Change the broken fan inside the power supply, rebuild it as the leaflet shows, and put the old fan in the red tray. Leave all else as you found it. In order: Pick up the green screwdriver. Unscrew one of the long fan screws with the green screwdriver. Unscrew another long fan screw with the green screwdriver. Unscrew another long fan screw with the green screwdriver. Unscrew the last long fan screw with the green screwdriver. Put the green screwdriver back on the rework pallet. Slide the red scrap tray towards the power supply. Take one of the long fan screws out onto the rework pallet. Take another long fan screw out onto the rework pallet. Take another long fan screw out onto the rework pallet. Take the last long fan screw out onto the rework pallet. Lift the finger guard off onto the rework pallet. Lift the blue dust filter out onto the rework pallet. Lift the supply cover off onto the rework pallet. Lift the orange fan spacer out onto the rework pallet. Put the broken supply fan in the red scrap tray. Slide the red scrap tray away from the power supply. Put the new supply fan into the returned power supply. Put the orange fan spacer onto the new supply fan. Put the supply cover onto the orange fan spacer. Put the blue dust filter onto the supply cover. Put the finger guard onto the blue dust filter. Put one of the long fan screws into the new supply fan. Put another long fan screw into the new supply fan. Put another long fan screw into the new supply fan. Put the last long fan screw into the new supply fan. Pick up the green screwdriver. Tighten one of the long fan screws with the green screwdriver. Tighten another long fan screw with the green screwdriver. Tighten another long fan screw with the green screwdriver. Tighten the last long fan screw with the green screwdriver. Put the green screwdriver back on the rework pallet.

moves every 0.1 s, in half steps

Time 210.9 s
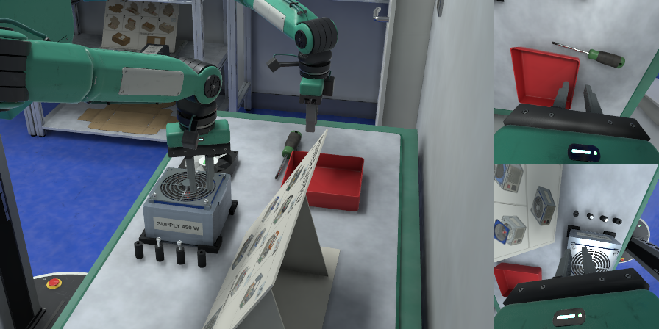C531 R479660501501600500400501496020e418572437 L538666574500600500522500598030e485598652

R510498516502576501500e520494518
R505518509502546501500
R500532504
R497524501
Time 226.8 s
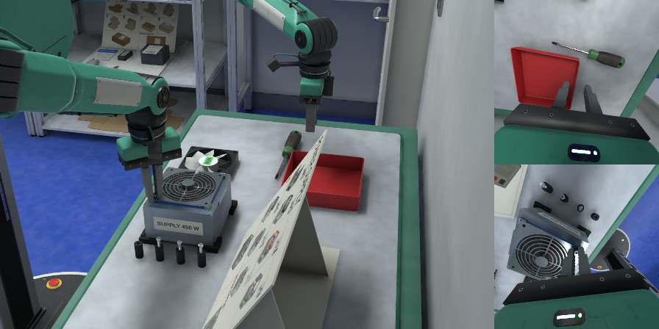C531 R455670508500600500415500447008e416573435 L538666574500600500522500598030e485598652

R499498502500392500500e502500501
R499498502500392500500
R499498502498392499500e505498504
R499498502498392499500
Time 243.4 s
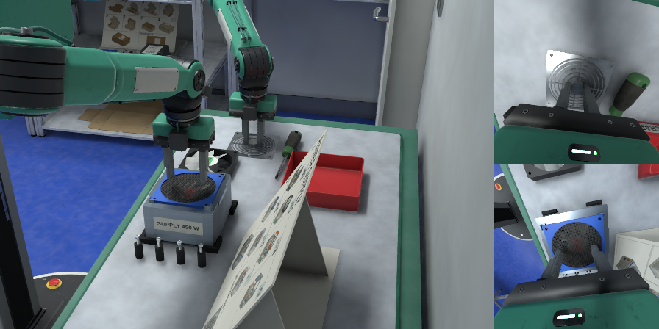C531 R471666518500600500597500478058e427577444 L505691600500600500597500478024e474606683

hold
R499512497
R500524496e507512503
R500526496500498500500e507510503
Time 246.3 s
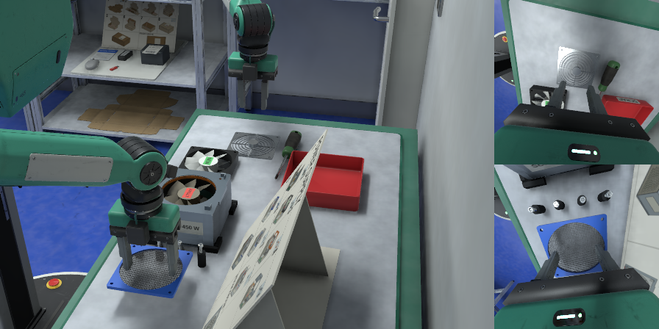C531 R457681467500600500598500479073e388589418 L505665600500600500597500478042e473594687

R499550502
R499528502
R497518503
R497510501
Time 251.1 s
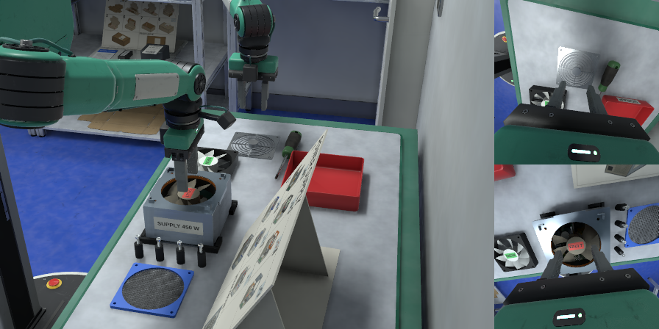C531 R471667518500600500479500402058e427580442 L505666600500600500597500478042e473594687

R498524504
R498524504
R499518502
R498510499
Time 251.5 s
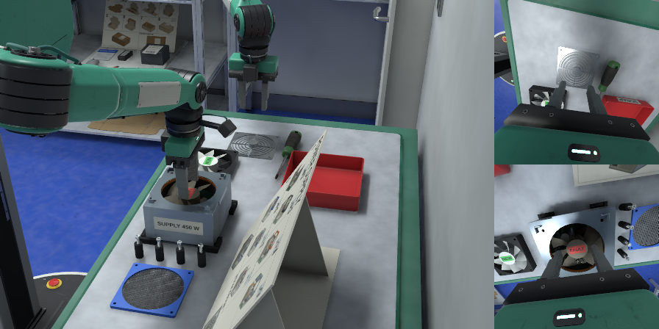C531 R471672518500600500479500402058e428583443 L505666600500600500597500477042e473594687

R496502498501500498519
hold
R497498501500498500500
R498498499500500500500
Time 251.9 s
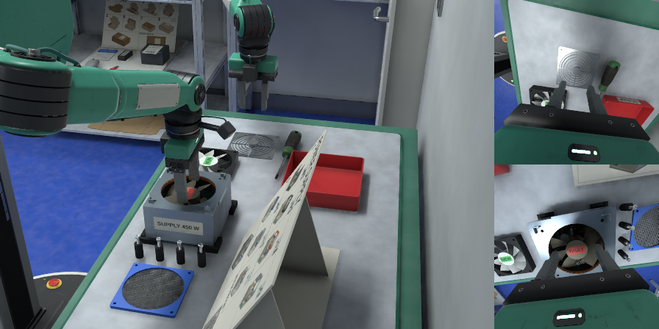C531 R471673518501600500479500402073e428584443 L505666600500600500597500477042e473594687

R498498499500502500500
hold
hold
R497476501
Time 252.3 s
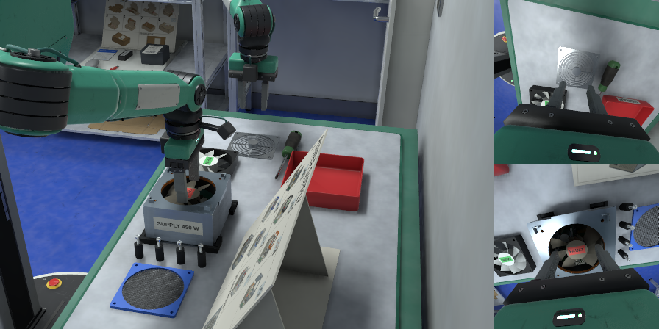C531 R471673518500600500478500402073e428584443 L505666600500600500597500477042e473594687

R497456501 L495498496
R498444499 L487496475
R498444499 L477494448500500500503
R498444499e493468501 L467494423
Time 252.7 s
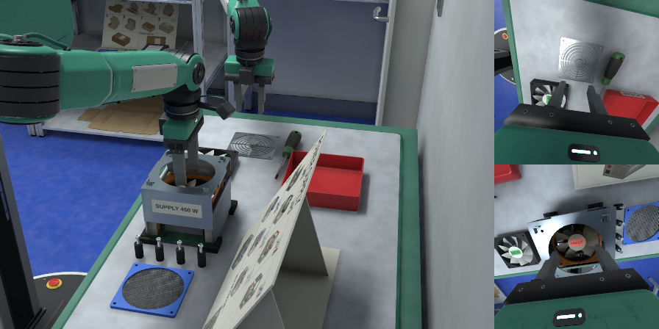C531 R471661518500600500478500402073e426579442 L502665592500600500597500478045e475594683

R498444499 L461494408500500500504
R496442500 L459492402
R495440498 L458492400e533498412
R495442482 L458492400e529496406
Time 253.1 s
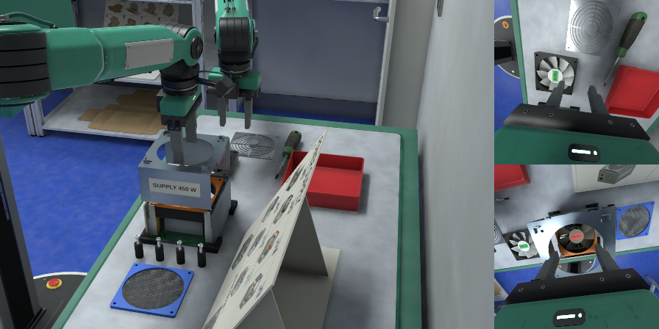C531 R470649517500600500478500402073e423572441 L493664571500600500597500478047e482594665

R491452461 L457494401500500500504e524502403
R483480431 L457494401e519506405
R478504407 L457492401e512502405
R476518397 L458492400e508502400
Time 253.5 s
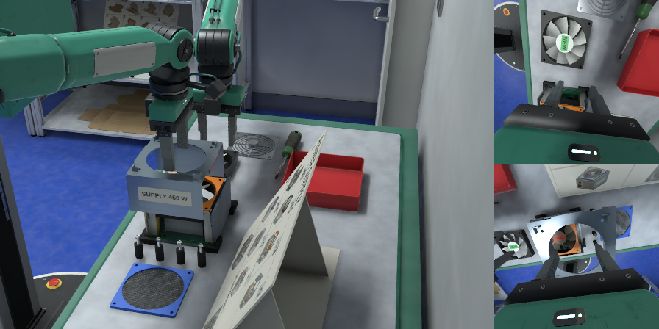C531 R467646501500600501478501402073e411572432 L484663549500600500597500478051e486594644

R476518397 L459492400498500499505e502504402
R477518400 L460492405e497506400
R475518399 L457494406e491504399
R477518400 L460498409
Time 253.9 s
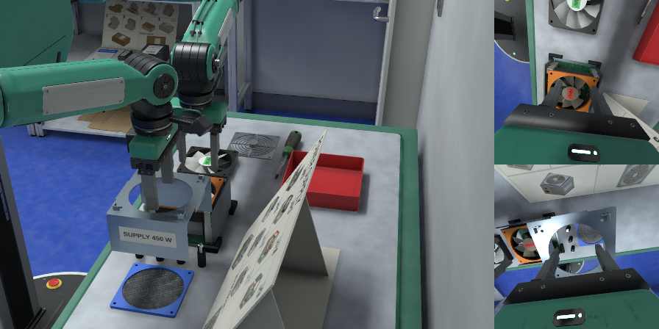C531 R463650481500600501479501402073e392578421 L476662529500600500597500478056e486594622

R477516400 L466504419
R477516400497500501500 L479520453
R477516400e435516484 L491536487
R478516402 L498526504
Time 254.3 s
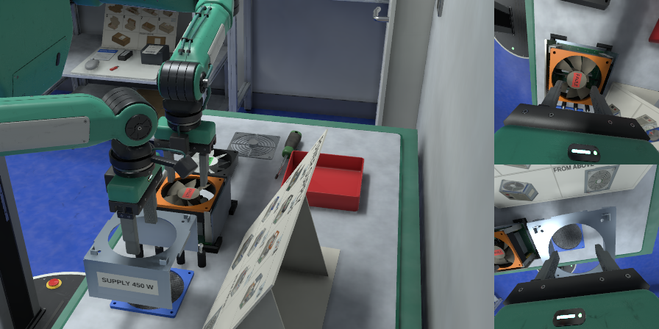C531 R457655457500600501479501402073e376583416 L471667517500600500597500478056e483598610

R478514402
R475516399
R476520402
R482534424
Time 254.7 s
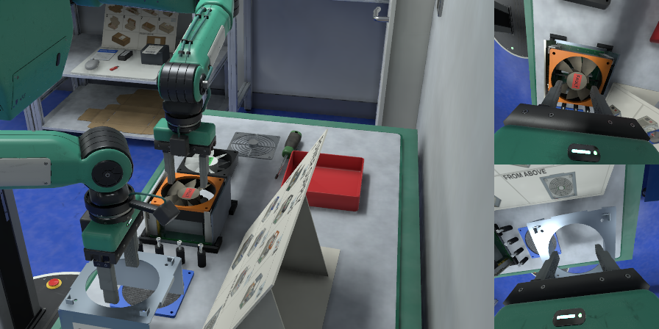C531 R452661433500600501479501402073e363589414 L471668517500600500597500478056e483599610

R488548449e492510499
R494552475e504502500
R498546495
R498532504
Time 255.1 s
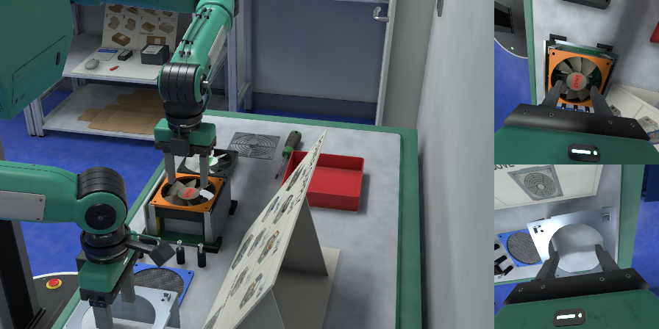C531 R451673427500600500479500402073e362590414 L471668518500600500597500478056e483599610

R498516504
R498506504
R498504504
hold
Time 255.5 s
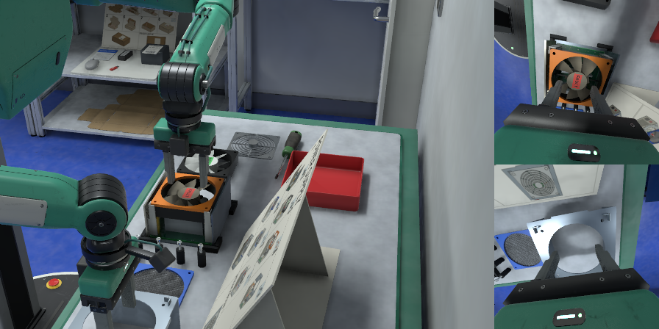C531 R451674427500600501478501402073e363591414 L471668518500600500597500478056e483599610

hold
hold
L501510503
L501522503
L500524504
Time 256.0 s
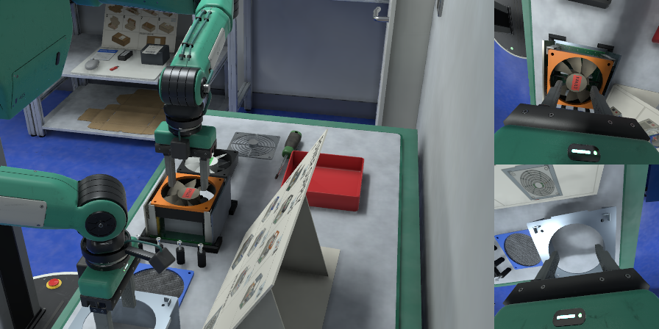C531 R451674427500600501478501402073e363591414 L471670518500600500597500478056e483600610

L498518504
L499510502
L499502502500500500520
L499498502500498500500
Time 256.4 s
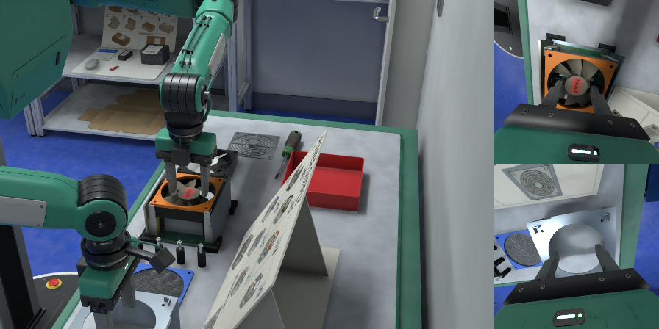C531 R451674427500600501479501402073e363591414 L471673518500600500597500478060e483602610

hold
L501498503
hold
hold
L503474503e501480498
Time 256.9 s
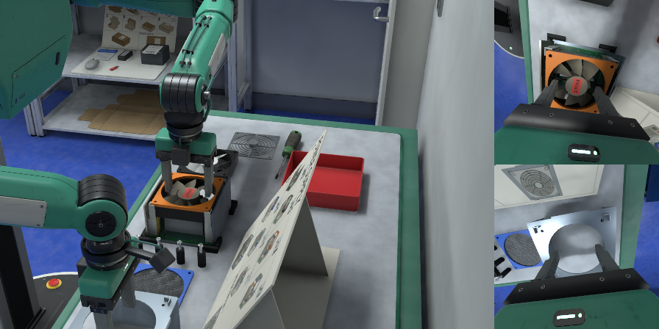C531 R451674427500600501479501402073e363591414 L471673518500600500598500478073e483602610

R498500504498500499490 L508454510501500498500
R498500504498500499490 L531466534
R498500504497500501495 L556490560
L571500576
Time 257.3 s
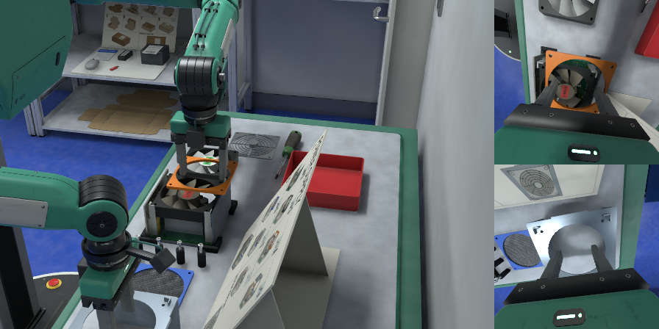C531 R451675428500600500479500402058e363591414 L481667527500600500598500478073e485598617

R498492504500500500500 L574504579
R498470504 L571506576e506498569
R500450511500500500495 L573504577e503496565
R505460546 L573504577500500500500e501502562
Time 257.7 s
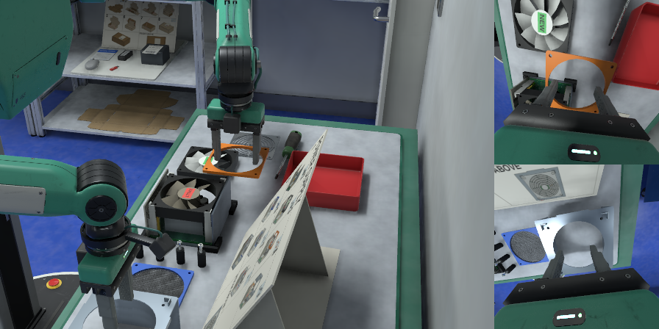C531 R452668430501600500478500402053e362590414 L497668543500600500598500478073e487598634

R516480586500500500494 L575506578e499506556
R521492604 L576506578e497502556
R521494608500500500495e562490508 L576504578
R519494608e569484512 L575504578
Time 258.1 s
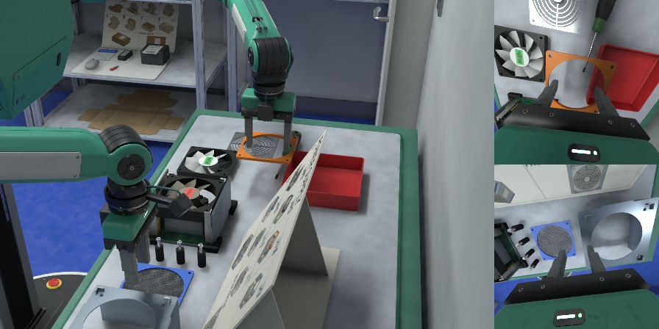C531 R456667449500600500479500402042e372588415 L513670558500600500598500478073e486598647

R519492608500500500494e575484514 L574502575
R519496608e579486518 L573506577
R521494608503500499495e586484528 L575506578
R520496610e585488530 L575506578
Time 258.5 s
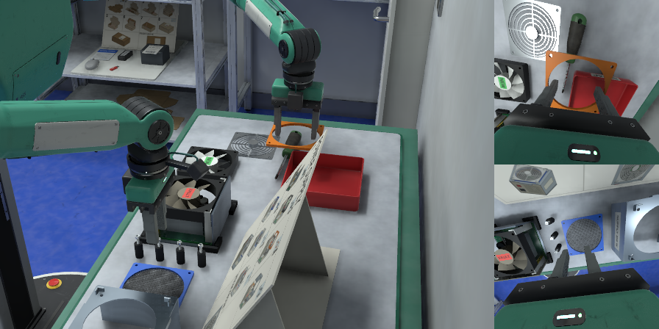C531 R461666475500600500478500402031e389584419 L532672577500600500598500478073e485598655

R519494608500500500495e587486535 L575504578
R517498602 L573502577
R516504591 L571504576
R509522557 L571508571
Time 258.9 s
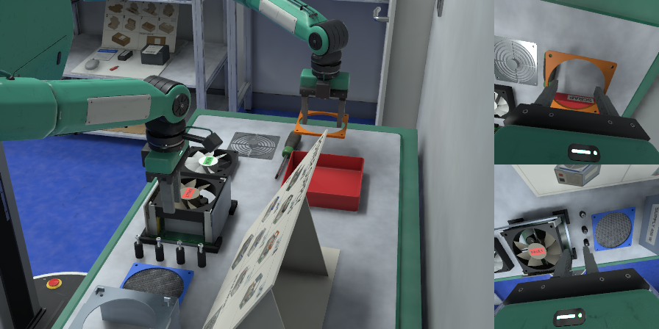C531 R465666494500600499478499402026e407582428 L546673591500600500598500478073e484600659

R503536519 L562520563
R497526501 L540544542
R496508498 L520566520
L506568507501502498500e501534474
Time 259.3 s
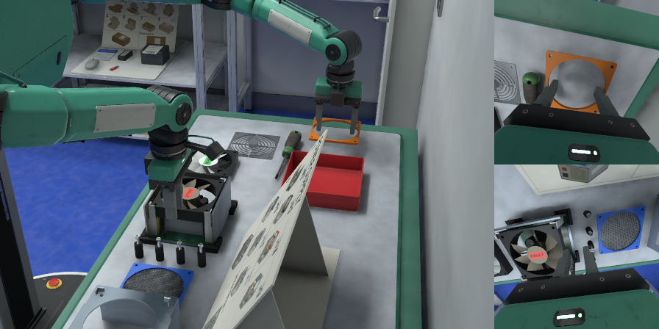C531 R466671497500600500478500402026e411584429 L557685601499600500597501478073e484607657

L499552502
L497532501
L496520500
L498510499
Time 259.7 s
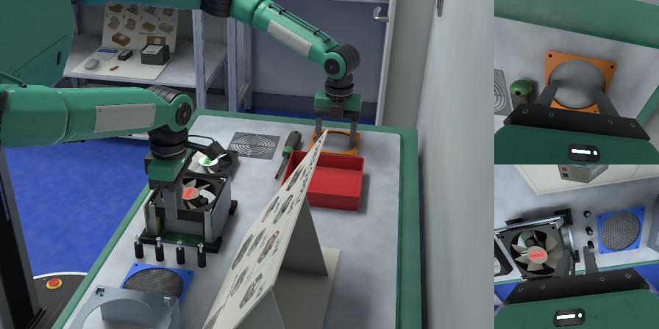C531 R466671497500600500478500402026e410584429 L557691601500600500597500477073e484611655

L498506499
L497502501
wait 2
L497500501
L497498501500500500490
L497498501500500500490
